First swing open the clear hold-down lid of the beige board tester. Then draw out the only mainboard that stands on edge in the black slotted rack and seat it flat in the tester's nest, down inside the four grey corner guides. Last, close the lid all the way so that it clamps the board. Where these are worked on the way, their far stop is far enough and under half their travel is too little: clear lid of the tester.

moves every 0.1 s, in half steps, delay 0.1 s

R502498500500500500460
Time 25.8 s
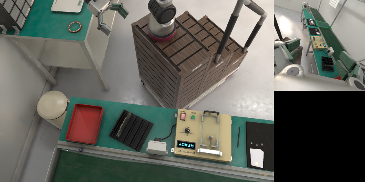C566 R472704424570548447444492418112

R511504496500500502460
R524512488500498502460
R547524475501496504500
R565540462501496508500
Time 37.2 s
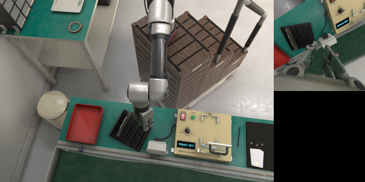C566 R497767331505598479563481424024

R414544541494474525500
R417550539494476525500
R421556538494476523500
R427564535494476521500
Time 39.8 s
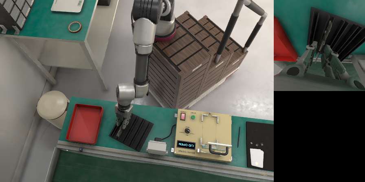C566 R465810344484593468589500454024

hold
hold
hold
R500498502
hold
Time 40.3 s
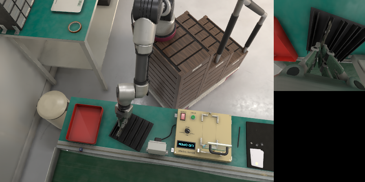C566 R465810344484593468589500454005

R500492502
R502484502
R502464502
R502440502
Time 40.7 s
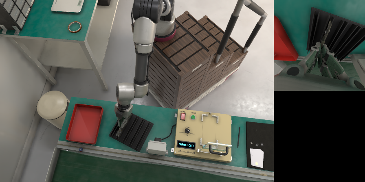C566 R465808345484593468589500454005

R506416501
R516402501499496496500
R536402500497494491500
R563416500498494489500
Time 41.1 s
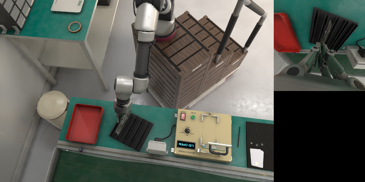C566 R467790344486593466590497456005

R585438500498492489500
R601462500498492489500
R609482500498492488500
R612494498496490485500
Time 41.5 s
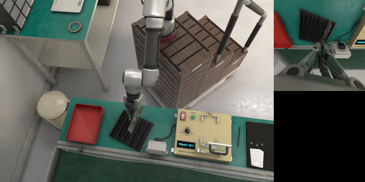C566 R486779344495593464591490461005

R612500496496490485500
R612500494496490485500
R613500492496490485500
R611500490496490485500
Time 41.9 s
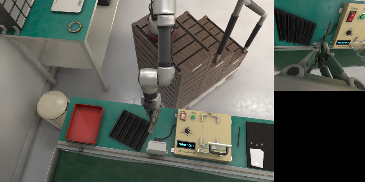C566 R509780343506592462592480467005

R612502486496490487500
R612500484496490487500
R612500486496490485500
R611500488496490485500
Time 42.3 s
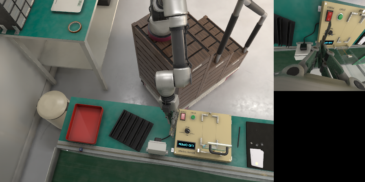C566 R533780339517590460592472474005

R611500490494490485500
R611500492496492485500
R610502494496492487500
R610508494496492487500
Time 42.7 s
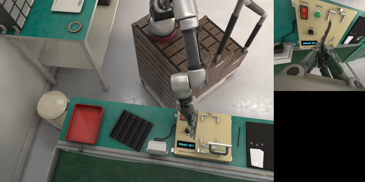C566 R556781337527587459590462480005

R604522495496492489500
R592538495498492489500
R567550497497494491500
R536554500497496493500
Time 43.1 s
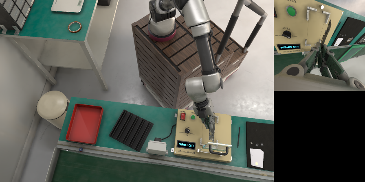C566 R577788335536584459589456486005

R514544502
R504526501
R500510502
R499502504
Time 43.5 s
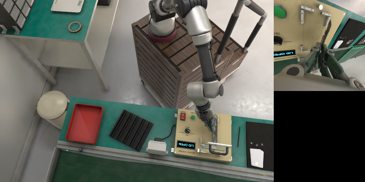C566 R580796335538583459588454488005

hold
hold
hold
R500504502
R498512502
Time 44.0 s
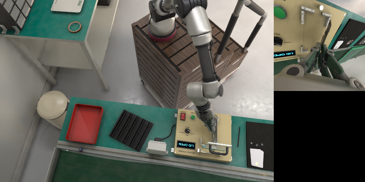C566 R580797335538583459588454488005

R498518502
R498518502
R500514502
R499508504
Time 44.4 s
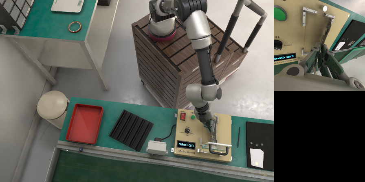C566 R580801335538583459588454487005

R499502504
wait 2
R502498502500500500532
hold
R500496502
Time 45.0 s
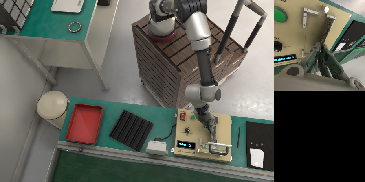C566 R579803335538583459588454487005

R500496502
hold
hold
R500498502
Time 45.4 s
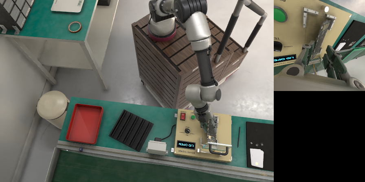C566 R579802335538583459588454487038

R495504503
R491510505
R487516504
R485522504
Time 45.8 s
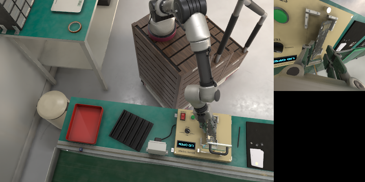C566 R578804335538583459588454487038

R487522504
R489520504
R489510504
R485500506
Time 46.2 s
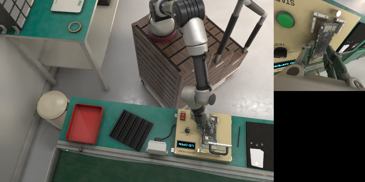C566 R576809336538583459588454487038

R483496505
R481496505
R485490504
R489484504
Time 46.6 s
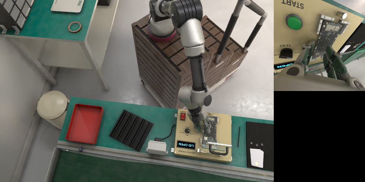C566 R572810336538583459588454487038

R495486503
hold
hold
R500478502500500500486
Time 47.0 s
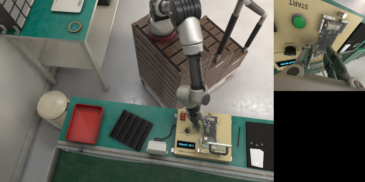C566 R571808336538583459588453487038

R496456501
R494434499507510495500
R494420497514522490500
R495416493516528488500
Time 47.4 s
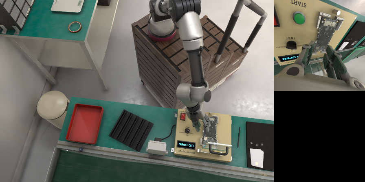C566 R570800336538583460586452484034

R498422489518528489500
R498428486520530489500
R501432484520530487500
R501434484518530487500
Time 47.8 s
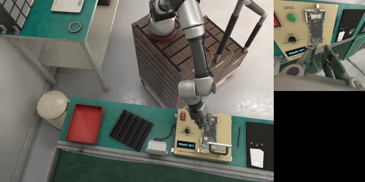C566 R569784333537585463576449460024

R501438484518530487500
R501438484518530487500
R501440484518530487500
R503440484518530487500
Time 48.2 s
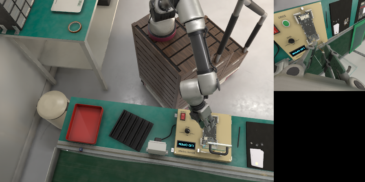C566 R569771329538587467560450437024

R503440482518530487500
R501440482520530487500
R501442480520530487500
R500442476518530487500
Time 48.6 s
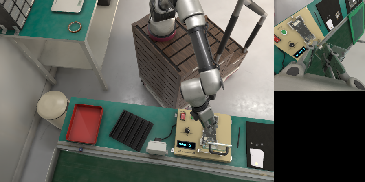C566 R569758325539588471538456419024

R501444472518530487500
R498446465518530487500
R497450457518530487500
R495460446518528487500
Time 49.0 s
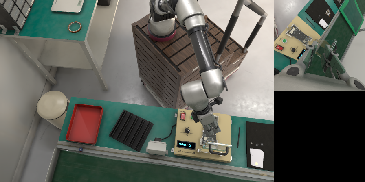C566 R569747318540588475514467407024

R496474437518528487500
R499502429516526488500
R508528426512520490500
R519550442505510493500
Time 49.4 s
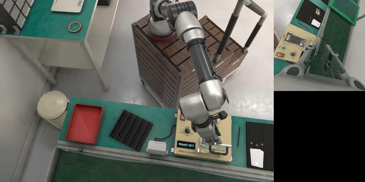C566 R568742304543588478492480402024

R528560466
R529552482
R522538489498500500500
R515522496
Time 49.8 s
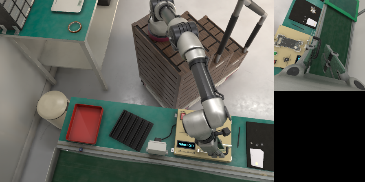C566 R573754295544587479487483402024

R508512499
R504504501
hold
hold
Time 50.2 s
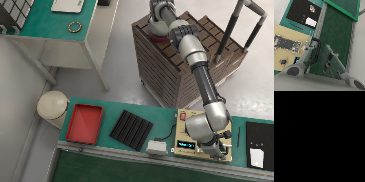C566 R575758294544587479486483402024

hold
hold
hold
R499496504
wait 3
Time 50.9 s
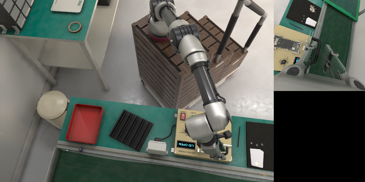C566 R575758294544587479486483402024

R499496504500500500484
hold
hold
hold
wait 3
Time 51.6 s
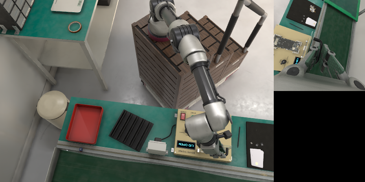C566 R575758294544587479486483402010

hold
R502494511498500500497
R504492527498500500505
R510490552
R513492579
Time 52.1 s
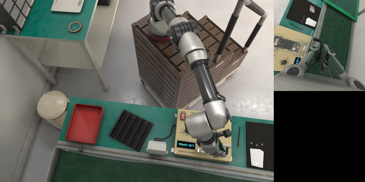C566 R575757296545587477486482403010

R517498598500498502507
R518506604500498502505
R518518602500500502500
R518526598500498502500
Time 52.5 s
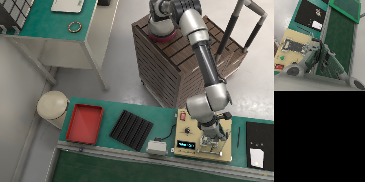C566 R578758314545586476486480403010

R517536594
R516546590500498500500
R516554586
R515562580500500502500
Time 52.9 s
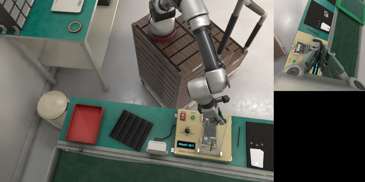C566 R580766334544586475486479403009

R515570571
R514576563
R512576553500498500500
R509574542
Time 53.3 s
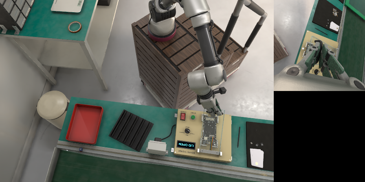C566 R582781349543586473486477404010

R509562532
R507548521502500500507
R506534515502500500505
R504524511
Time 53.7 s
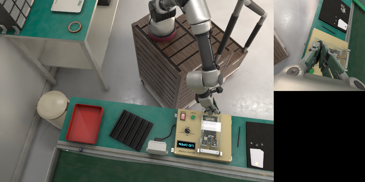C566 R583795356543586472486476404009

R505518509
R505510507
R505502505
hold
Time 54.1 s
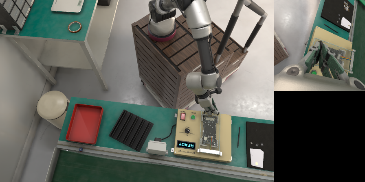C566 R584800357543586473486476404009

hold
R505500505500498498540
hold
hold
R505500505502500500500
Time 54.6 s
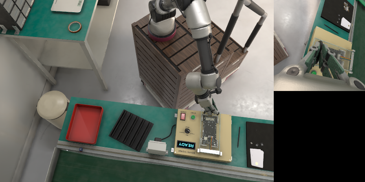C566 R584800357543586472487476404010

hold
hold
hold
hold
R495490505
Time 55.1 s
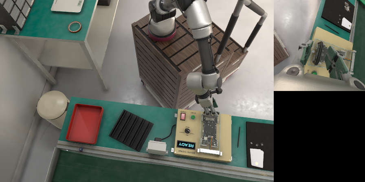C566 R584800357543586473487477404049

R488474510
R477450517
R466426523
R459414528
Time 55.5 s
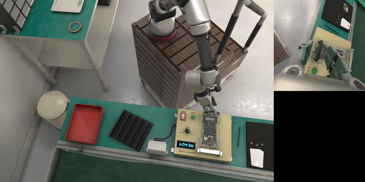C566 R581795359543586473487477404049

R459412530
R464426524
R475448518
R488470512
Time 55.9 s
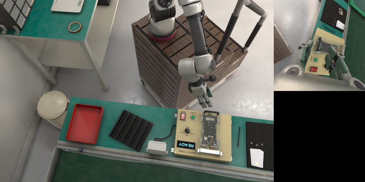C566 R573778364543586473486476404049

R497486506
hold
hold
hold
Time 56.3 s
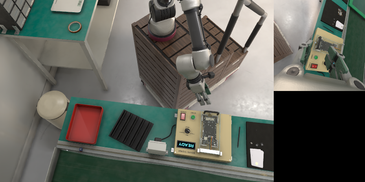C566 R571775365543586473487477404049

hold
hold
hold
hold
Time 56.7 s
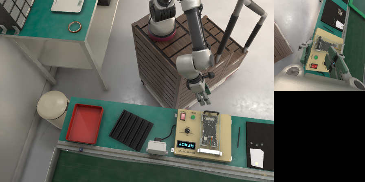C566 R571775365543586473487477404049

hold
hold
hold
hold
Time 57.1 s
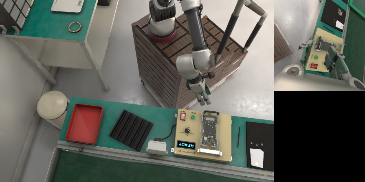C566 R571775365543586473487477404049

done
